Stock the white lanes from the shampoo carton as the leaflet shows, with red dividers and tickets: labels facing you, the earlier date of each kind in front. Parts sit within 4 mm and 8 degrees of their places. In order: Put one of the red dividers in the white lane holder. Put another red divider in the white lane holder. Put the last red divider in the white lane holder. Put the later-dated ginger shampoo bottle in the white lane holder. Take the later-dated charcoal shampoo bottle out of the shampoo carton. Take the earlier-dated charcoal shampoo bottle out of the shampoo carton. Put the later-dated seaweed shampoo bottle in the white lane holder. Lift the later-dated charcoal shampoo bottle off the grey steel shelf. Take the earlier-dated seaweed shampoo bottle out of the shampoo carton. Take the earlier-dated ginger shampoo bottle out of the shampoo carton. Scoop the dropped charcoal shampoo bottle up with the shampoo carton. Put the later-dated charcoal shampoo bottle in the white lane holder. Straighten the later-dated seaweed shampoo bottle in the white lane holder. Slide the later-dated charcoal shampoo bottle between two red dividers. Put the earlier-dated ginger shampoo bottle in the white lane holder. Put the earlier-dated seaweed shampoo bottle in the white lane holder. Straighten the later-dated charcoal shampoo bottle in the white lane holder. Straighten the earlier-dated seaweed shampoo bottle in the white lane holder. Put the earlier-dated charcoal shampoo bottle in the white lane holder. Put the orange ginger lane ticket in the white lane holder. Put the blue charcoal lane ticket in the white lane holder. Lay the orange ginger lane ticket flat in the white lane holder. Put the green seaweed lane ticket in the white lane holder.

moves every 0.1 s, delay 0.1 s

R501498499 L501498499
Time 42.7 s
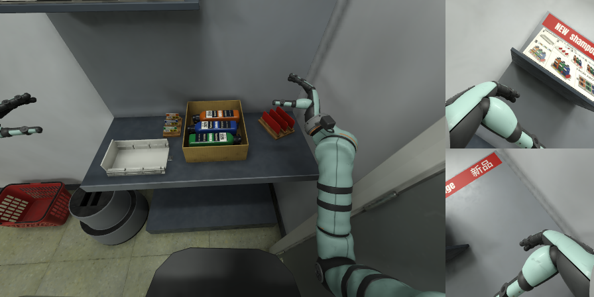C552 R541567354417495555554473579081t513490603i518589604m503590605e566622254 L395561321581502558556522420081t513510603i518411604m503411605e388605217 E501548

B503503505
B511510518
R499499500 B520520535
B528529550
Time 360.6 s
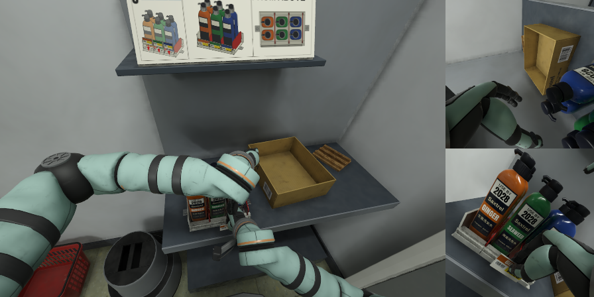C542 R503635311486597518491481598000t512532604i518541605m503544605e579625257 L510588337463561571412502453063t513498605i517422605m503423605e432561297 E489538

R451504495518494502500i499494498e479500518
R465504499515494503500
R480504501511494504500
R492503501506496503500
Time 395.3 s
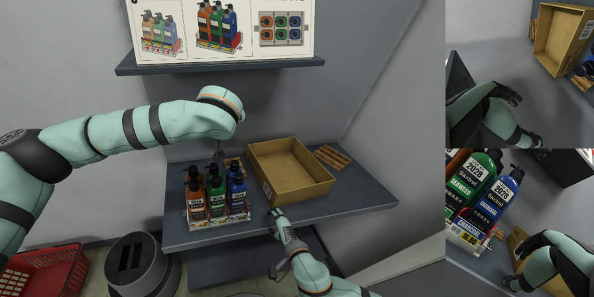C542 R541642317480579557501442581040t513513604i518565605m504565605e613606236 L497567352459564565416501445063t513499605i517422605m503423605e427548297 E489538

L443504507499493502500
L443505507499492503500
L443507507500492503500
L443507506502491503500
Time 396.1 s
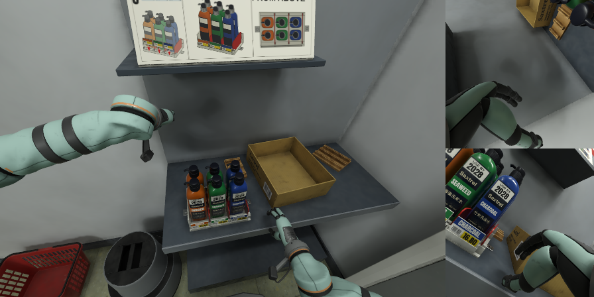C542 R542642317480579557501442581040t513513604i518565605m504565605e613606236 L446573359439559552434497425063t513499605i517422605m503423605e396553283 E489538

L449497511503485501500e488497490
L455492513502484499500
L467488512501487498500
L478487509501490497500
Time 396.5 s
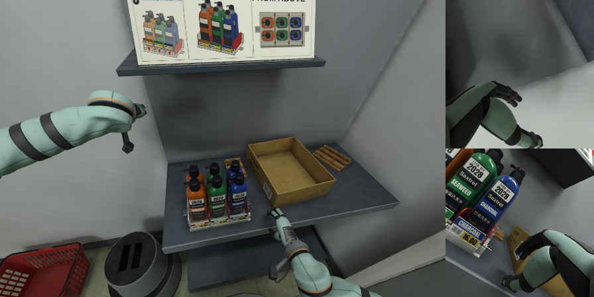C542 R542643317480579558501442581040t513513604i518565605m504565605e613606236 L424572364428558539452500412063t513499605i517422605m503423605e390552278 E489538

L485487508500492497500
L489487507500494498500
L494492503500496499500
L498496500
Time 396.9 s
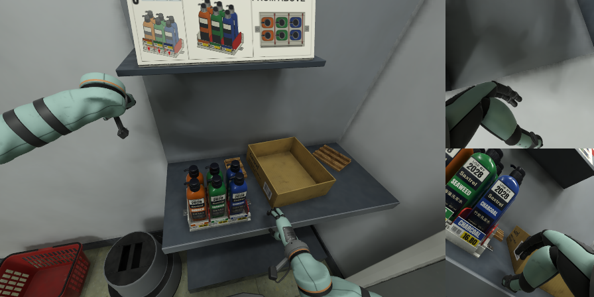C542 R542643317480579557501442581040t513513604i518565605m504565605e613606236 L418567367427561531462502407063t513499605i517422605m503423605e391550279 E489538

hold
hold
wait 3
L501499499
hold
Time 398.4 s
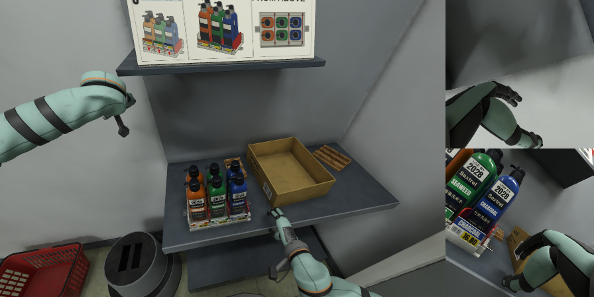C542 R542643317480579557501442581040t513513604i518565605m504565605e613606236 L418567367427561530463502407063t513499605i517422605m503423605e391549280 E489538

done
